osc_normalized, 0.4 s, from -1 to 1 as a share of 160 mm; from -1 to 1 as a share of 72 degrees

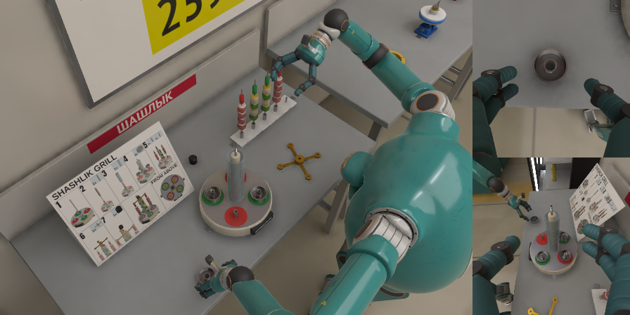R 441 -73 453, 22 85 -47, 97 -24 0, 74, tips 0 -46 146, 12 44 147, -12 46 146. L 400 421 71, 49 -14 -86, -25 -97 2, 79, tips 0 49 145, 12 -48 146, -12 -48 146. Base. Camera 91 804 1334, 31 -51 -80, -86 -51 0

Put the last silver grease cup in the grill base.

[0.000, 0.000, 0.000, 0.000, 0.000, 0.000, -0.18, 0.000, 0.000, 0.000, 0.000, 0.000, 0.000, 0.000, 0.000, 0.000, 0.049, -0.008, -0.078, 0.006, 0.003, 0.001, -0.12, 0.000, -0.041, 0.000, 0.000, 0.029, 0.001, 0.000, 0.029, 0.001, 0.000, 0.000, 0.000]
